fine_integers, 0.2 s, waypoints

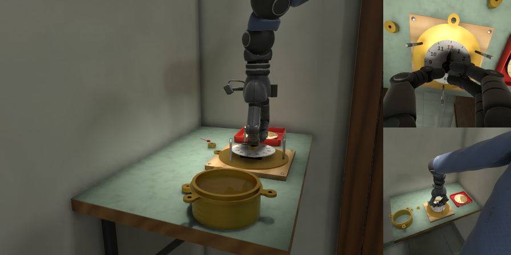R 679 -21 57, 0 0 -100, 77 -64 0, 6, tips 0 -16 159, 15 14 160, -15 10 159. Base. Camera 41 374 279, 92 -31 -23, -33 -94 -3
67887,-2144,5742,28419,13376,39,557,0,-1572,15895,1517,1432,16036,-1517,1038,15892,0,0,0

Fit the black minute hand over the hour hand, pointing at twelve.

67864,-2197,5772,28522,13263,106,1250,0,-1852,15901,1517,1627,16033,-1517,1588,15993,-3,8,5
